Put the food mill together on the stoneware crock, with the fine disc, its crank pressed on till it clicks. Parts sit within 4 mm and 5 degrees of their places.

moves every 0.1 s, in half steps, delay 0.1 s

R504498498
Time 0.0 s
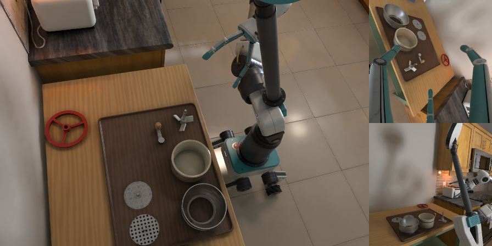C562 R542707412436558449425470559175t500404700i583548700m417548700e600700529

R506492499
R508478499500500502500e497490508
R512460501e501470510
R512442501e505450509
R512432499500500502500e509442507
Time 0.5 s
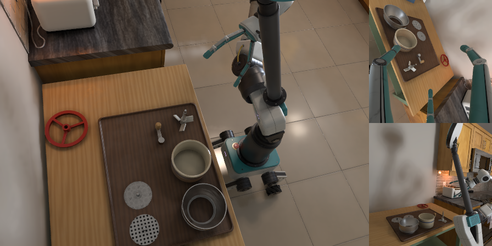C562 R542704412436557449425470559175t500404700i583548700m417548700e601698529

R506436497e511442507
R502440498e511444507
R502446498e511446509
R500448498e509446509
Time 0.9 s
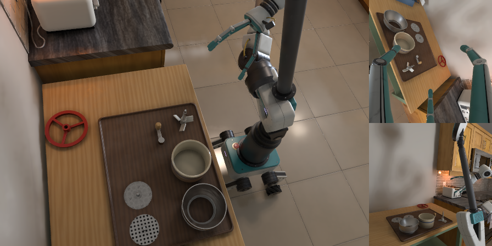C562 R544693412436557449425469559175t500404700i583548700m417548700e603687529

R498450498e509444507
R496450496e507444507
R496458496500500498500e505446508
R493474495e497458508
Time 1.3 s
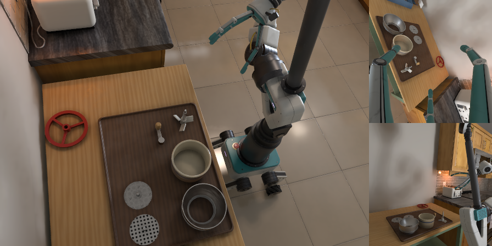C562 R543685412436557449426469559175t500404700i583548700m417548700e606676530

hold
R498496496
R500498498
hold
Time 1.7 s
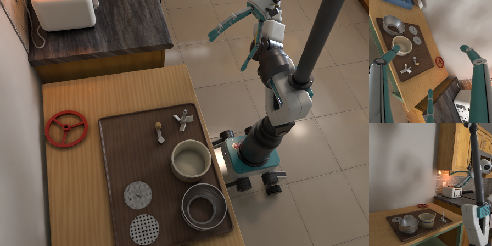C562 R542682412436558449425470559175t500404700i583548700m417548700e606670530

hold
B500500502
B500500512
B500500529
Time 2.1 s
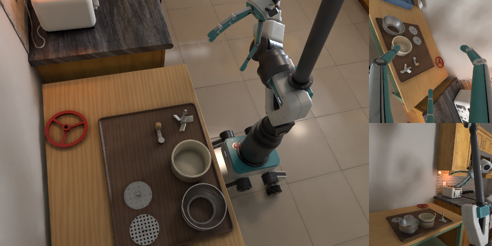C562 R542682411437558449425470559175t500404700i583548700m417548700e606670530

B500500545
B500500556
B500500559
B500500555
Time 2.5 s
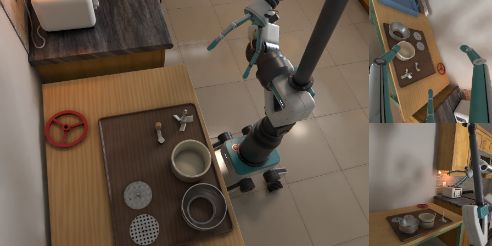C562 R542682400443558441418470550175t500404700i583548700m417548700e591670525

B500500544
B500500528
hold
hold
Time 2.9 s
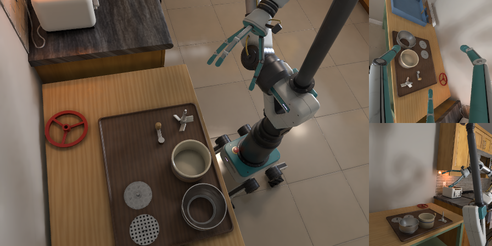C562 R544682387452558434413470538175t500404700i583548700m417548700e576670519

hold
hold
hold
hold
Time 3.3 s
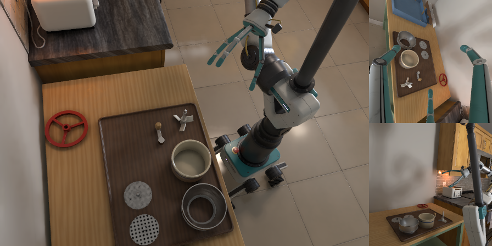C562 R544682388452558434412470538175t500404700i583548700m417548700e575670519

hold
R502496500
R498494504498500498500
R495490509494500497500
R490484515491500495500
R484480522489502491500e483542524
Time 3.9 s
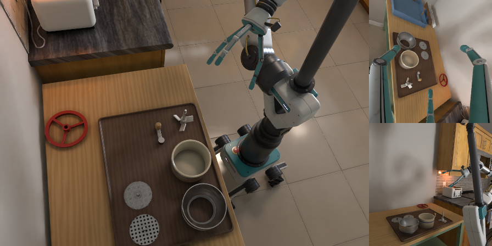C562 R543681388452557433412472539175t500404700i583548700m417548700e575671519

R479478527485502490500e479550527
R473476531483500488500e475560531
R468474536480500486500e465570530
R464474540478498484500e459578529
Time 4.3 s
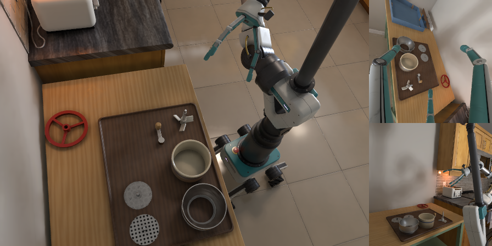C562 R539678393456554428411481541175t500404700i583548700m417548700e572678523

R460478541478498480500e451586528
R457480543475496479500e444594524
R452486542475494477500e438600517
R450492538475490477500e433606512
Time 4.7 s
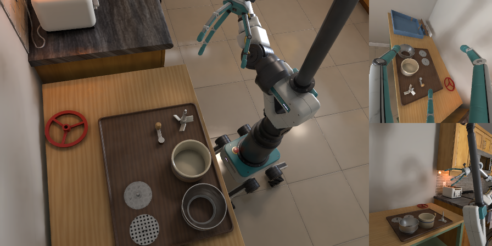C562 R532674400463548420409497541175t500404700i583548700m417548700e565690527

R447496530475488475500e424610502
R446502522475484473500e417612491
R447510512477480470500e405616478
R447516498479476470500e401612465
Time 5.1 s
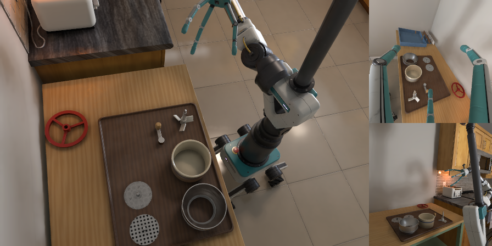C562 R524673405477540411407517532175t500404700i583548700m417548700e554707528

R452520483481472472500e394608449
R456524465483470472500e390606434
R464528446485466474500e384598414
R469528425489462475500e382584398
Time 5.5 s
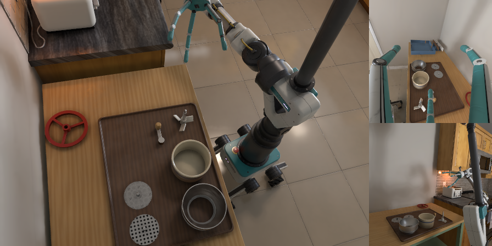C562 R517677402498531405408536514175t500404700i583548700m417548700e538724522

R480530408493460477500e389568388
R490534390498460478500e398554379
R498540375504460481500e407540373
R504546359510460485500e412524361
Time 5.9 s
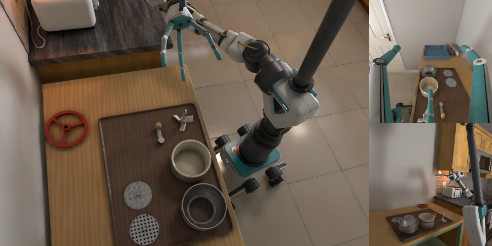C562 R514682387524526406413549491175t500404700i583548700m417548700e518736503

R513552346517462488500e422508356
R522562333521466494500e431492351
R533572325528470499500e441478350
R545580324533472506500e451466347
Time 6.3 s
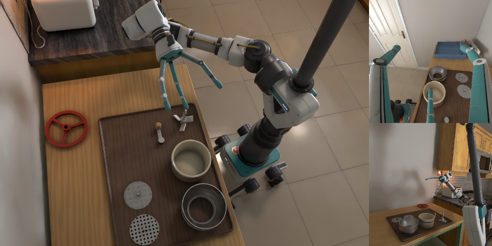C562 R517692362546532417420556478175t500404700i583548700m417548700e503738478

R553588329538474512500e463454347
R562594338540478518500e477444350
R568600352543480521500e488438356
R570604365543482525500e499434363
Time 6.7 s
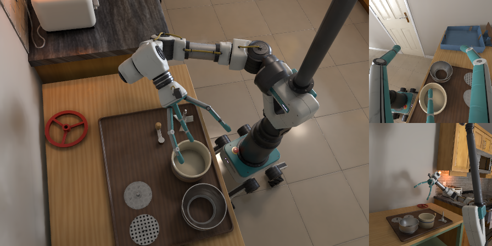C562 R526709334555552435421557478175t500404700i583548700m417548700e496731451

R565606380542484530500e509432368
R559604397540486534500e518430377
R553598414538488536500e526432388
R543594431536490536500e531434398
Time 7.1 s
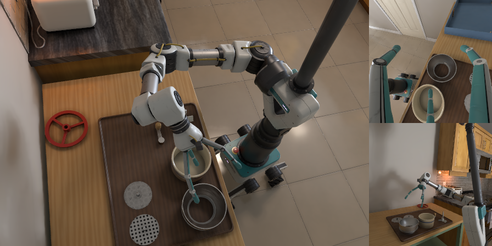C562 R536729315551574456414548482175t500404700i583548700m417548700e496719428

R532588442534494536500e534440408
R521578453530496537500e537444415
R514570462528496535500e538448425
R507560471524496534500e537454435
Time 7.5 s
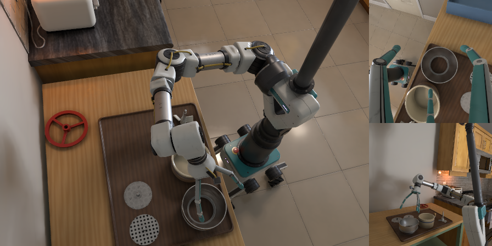C562 R540745307535590475407533486175t500404700i583548700m417548700e502708411

R502550478521496530500e536460444
R498540484517498528500
R497532488515500523500
R497524490510500519500
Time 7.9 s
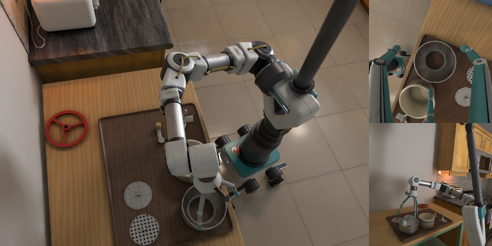C562 R539754304520597487403518487175t500404700i583548700m417548700e508701401

R497516494508500513500
R500508496505500509500
hold
R502500498
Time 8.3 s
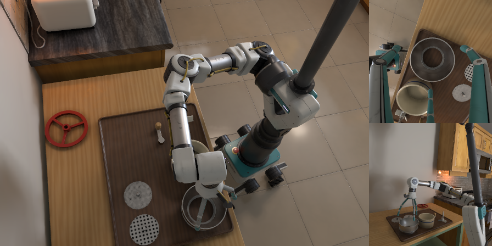C562 R537757303513599491401512488175t500404700i583548700m417548700e511698397

hold
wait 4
R506496499
hold
hold
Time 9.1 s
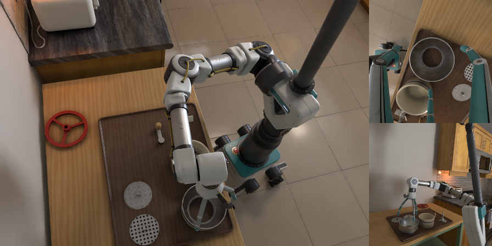C562 R537757303512599492401511488175t500404700i583548700m417548700e511698396

hold
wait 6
R504524496507498509500e512496483
R505548493512496517500
R505566491514496521500
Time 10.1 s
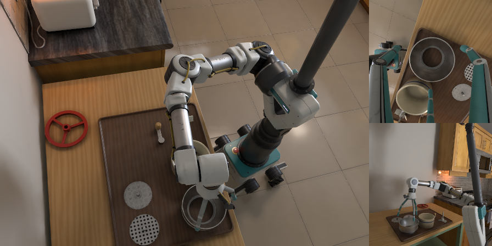C562 R537759303510599493401509488175t500404700i583548700m417548700e512698396

R505566493512496519500
R504558496
R504546500t500503500i498499500m502499500
R502530500t500508500i493496500m507496500
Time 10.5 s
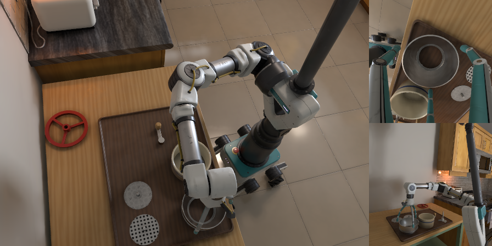C562 R537770302501600500401501486175t500404700i583548700m417548700e515699390

R502516502t500512500i490494500m510494500
Rt500502501i497498501m503498501
Rt500507501i491495502m509495502
Rt500511503i485492504m516491504
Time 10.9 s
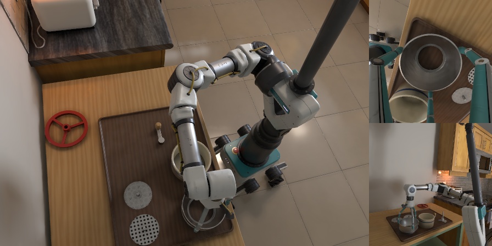C562 R537773303500600500401500486164t500412700i576544700m423544700e515700389

Rt500514502i483490503m518490503
Ri483491503
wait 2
R502468498
R502434498
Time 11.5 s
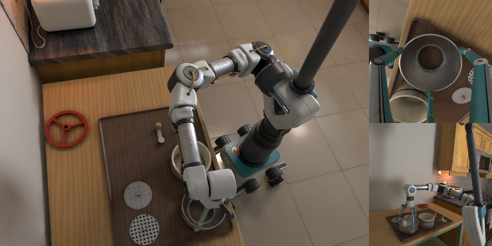C562 R537773303500600500401500486158t500415700i574543701m425543700e515700389

R504396500
R505376506
R498374522
R493386545
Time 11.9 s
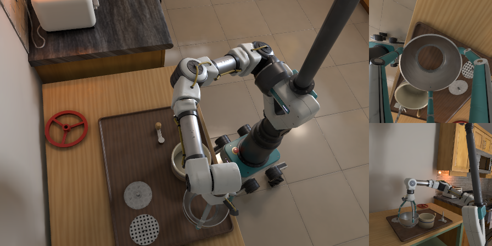C562 R537757303500600500401500486158t500415700i574543701m425543700e517694390

R483418578e477458567
R478450605e458476595
R474480624e448490612
R470500630e447502623
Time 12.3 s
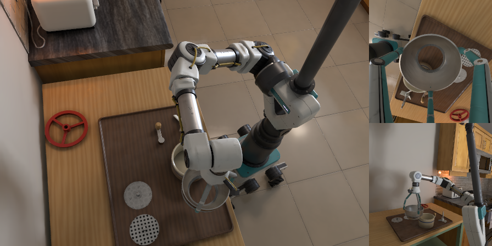C562 R534744316500600499401500486158t500415700i574543701m425543700e514686400

R470510632e451510620
R472516628
R478518611
R482516591
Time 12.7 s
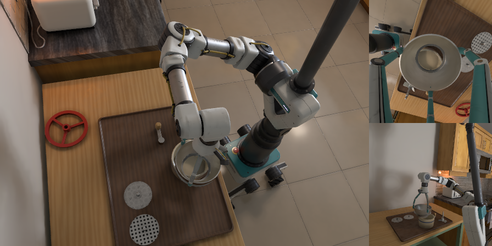C562 R529746338500600499401500486158t500415700i574543701m425543700e506687421

R490510555
R497502527
hold
hold
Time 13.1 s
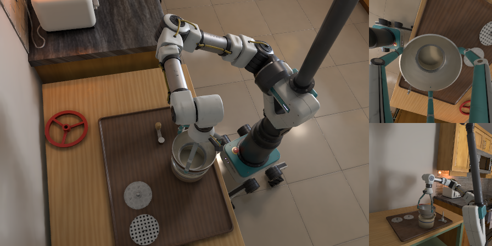C562 R526748348500600499401500486158t500415700i574543701m425543700e503690432

hold
hold
hold
R504514502500500502500
R504530502
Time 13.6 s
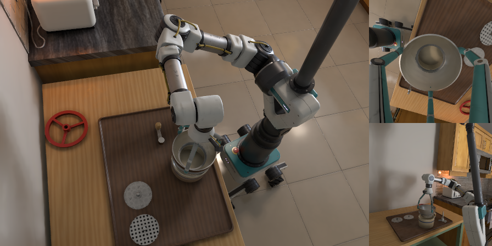C562 R526748348500600500401500486158t500415700i574543701m425543700e503690432

R504536502
R504532500500500502500i483492503m518490504
R504526500
R504524500
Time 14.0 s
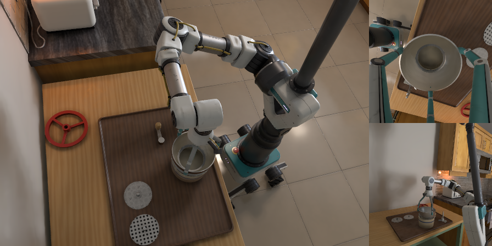C562 R527754348499600500401499486158t500415700i574543701m425543700e502692432

R504524500e496508504
R502522500
R504514500
hold
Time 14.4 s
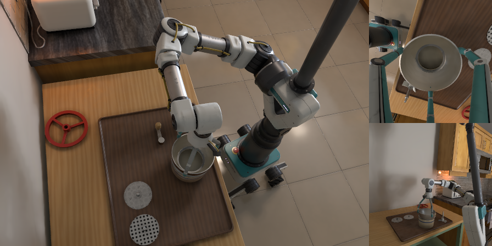C562 R527759348499600500401499486158t500415700i573543701m425544700e501694432

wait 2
Rt500508502i488493503m513493503
R502498500t500503500i496498501m504498501
Rt500499500i501500500m499500500
R502492500t500499500i501501500m499501500
R502466498t500498500i501501500m499501500
R497438494498504502500t500498500i502501500m498501500
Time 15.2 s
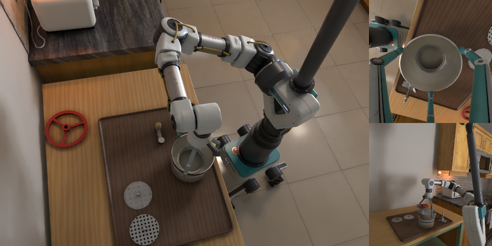C562 R527759348499600500401499486162t500414700i575545700m424545700e501694433

R471422479496510502500t500493500i505503500m495503500
R439424460494516505500t500492500i506503500m495502500
R409448442492520505500i505502500m496502500
R392474432491522505500t500497500e505498471
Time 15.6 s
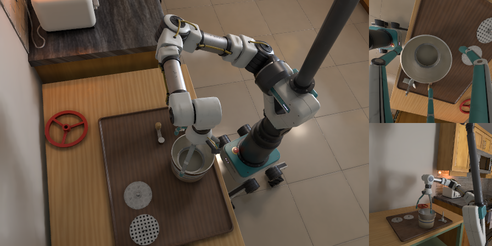C562 R522748345498600498400498490175t500407700i580548700m419548700e503690431

R387498428489522505500
R385514428489524507500t500502500i498498500m502498500
R388530430489524507500t500509500i493496500m507496500
R394546431489524507500t500511500i491494500m510494500
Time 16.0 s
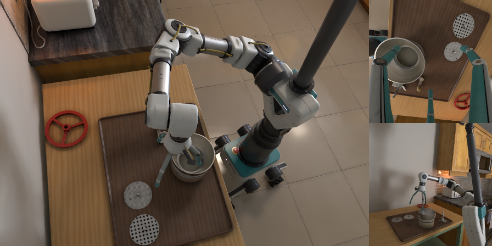C562 R503746333496600493400496504175t500404700i582548700m417548700e503690426

R400566437489522507500t500511499i491495499m509495499
R409582442489522509500t500511499i492495499m509495499
R426600452489522509500t500511500i491495500m510494500
R444612464491522507500t500513500i490494500m511494500e490554483
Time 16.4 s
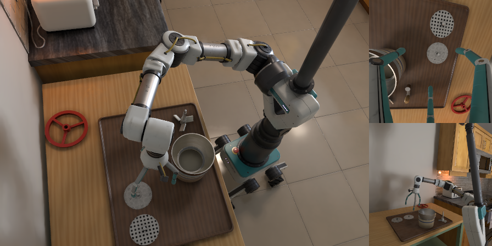C562 R485756322491599489402493517149t500419699i570541700m430541699e503697418

R467608477491518505500t500513500i490494500m511493500
R485592488492514505500t500512500i490494500m510494500
R498560496t500513500i490494500m511494500
Rt500513500i490494500m511494500
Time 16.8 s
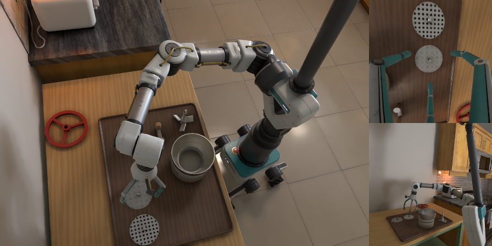C562 R477774317487598485405492529118t500436699i558534700m443533699e501705416

Rt500512500i490494500m511494500
Rt500512500i490494500m511494500
Rt500512500i490494500m510494500
Rt500512500i490494500m510494500
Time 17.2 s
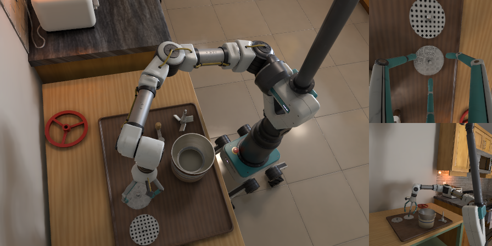C562 R477778317486598484405491530088t500452699i546526700m457525699e500706417

Rt500505500i490494500m504497500
Rt500504500i496498500m504497500
Ri495498500m503498500
Rt500504499i496498499m505497499
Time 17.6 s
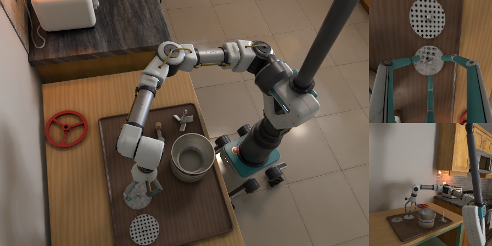C562 R477778317486598484405491530066t500462699i534520700m465520699e500706417

Rt500501500i498499500m501499500
Ri499499500m501500500
R500502496506500495500t500504501i496498501m504498501
R495510492515500488500t500510500i491495500m509495500
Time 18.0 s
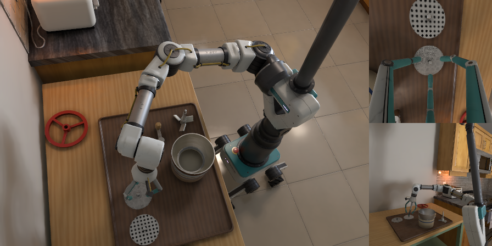C562 R477778317486598484405491530060t500464699i532519699m468518699e500706417

R493518489522500481500t500512500i490494500m510494500
R493522489526500479500t500512500i489493500m510494500
R495524491520500482500t500503499i496497499m504498499
R500530496513500489500t500507498i491494497m509495497
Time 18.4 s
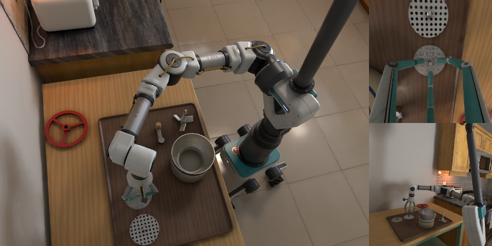C562 R476781316495600495404497529035t500477699i521512700m479512699e503709407

R502530500t500504500i497498500m503498500
R502522502t500502501
Rt500502501i499500502m500500502
Rt500504501i496498501m503498501
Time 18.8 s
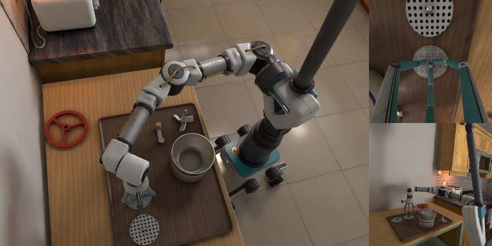C562 R476786316500600500404500529023t500482699i515509699m484509699e505713401

Rm504498500
Rt500505500i495497500m504498500
Rt500506500i494497500m505497500
Rt500506500
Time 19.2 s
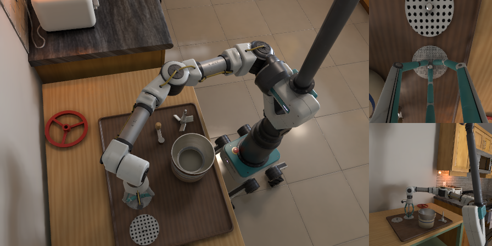C562 R476786316500600500404500529014t500487700i511506700m487507699e505713401

Rt500501500i495497500m504497500
Rt500504498i495497497m504497498
Rt500509496i489493494m510494495
Rt500514494i484491492m516492493
R504492500i484491493m516491493
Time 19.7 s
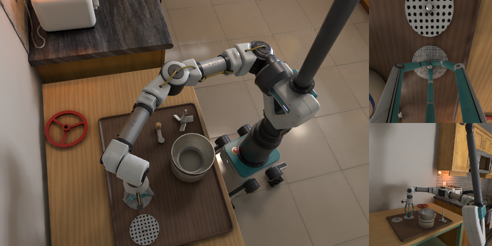C562 R476786316500600500404500529008t500490700i508504700m490506700e505713401

R504464500
R506430499t500512496m516490493
R515394506
R526376513t500511496
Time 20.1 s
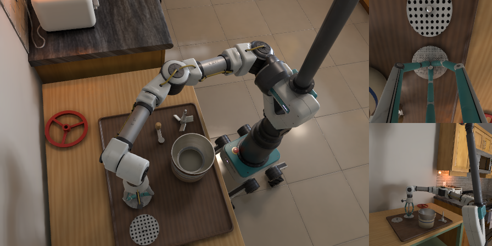C562 R476782316500600500404500529006t500491699i507504699m490506699e505711401

R545374525
R561380538
R578394548
R591408556
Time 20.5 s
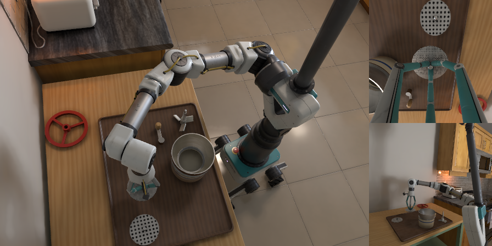C562 R482762320500600500404500529006t500491699i507504699m490506699e506701406

R601424561
R608436566m515489493e493462567
R614452570e496464569
R617464572e495474565
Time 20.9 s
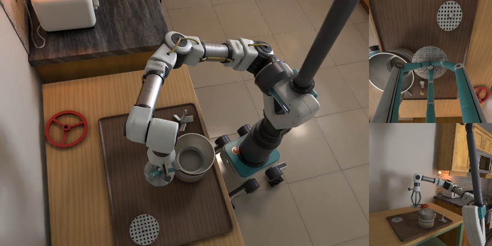C562 R497748329499600500404499529006t500491699i507504699m490506699e505692417

R619480573e495482563
R616496570
R599516559
R575532544
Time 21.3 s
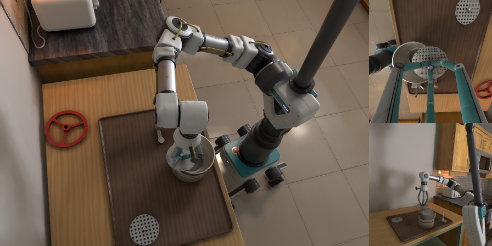C562 R516744342499600499404499529006t500491699i507504699m490506699e504688429

R545530525
hold
hold
hold
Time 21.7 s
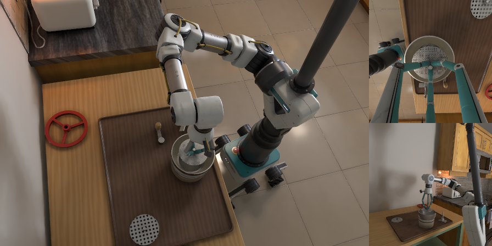C562 R526749347500600500404500529006t500491699i507504699m490506699e503689432

hold
hold
hold
R504520502
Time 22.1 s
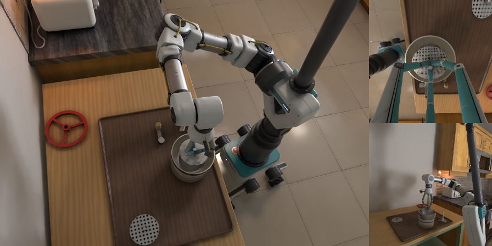C562 R526749347500600500404500529006t500491699i507504699m490506699e503689432

R504544502500500502500
R504564502498500502500
R504568502498500502500
R504568502498500502500e489530507
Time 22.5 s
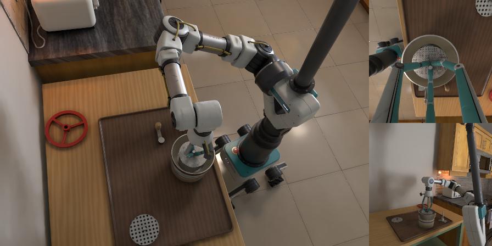C562 R526757348499600500404499529006t500491699i507504699m490506699e502692432

R504564502498500502500
R502554500498500502500
R502542500
R502534500
